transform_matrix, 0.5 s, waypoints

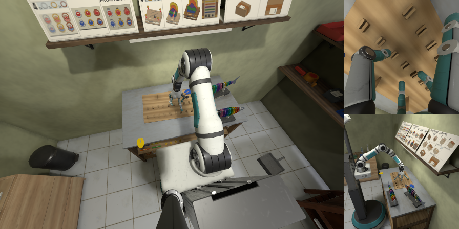R 618 -20 60, -3 1 -100, 17 99 0, 84, tips 0 -50 146, 113 -37 129, 30 41 147, -29 41 147, -113 -37 129. Base. Head -14 59. Camera 9 170 897, 50 -12 -86, -24 -97 0
matrix: -0.986 0.166 -0.030 0.618 0.166 0.986 0.006 -0.020 0.030 0.001 -1.000 0.060; gripper: 0.084; thumb: 0.000 -0.050 0.146; index: 0.113 -0.037 0.129; middle: 0.030 0.041 0.147; ring: -0.029 0.041 0.147; little: -0.113 -0.037 0.129
base: 0.000 0.000 0.000
head: -0.243 1.032

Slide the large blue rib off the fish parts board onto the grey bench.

matrix: -0.750 0.661 -0.018 0.707 0.661 0.751 0.015 -0.133 0.024 -0.001 -1.000 0.058; thumb: 0.000 -0.051 0.146; ring: -0.029 0.040 0.147
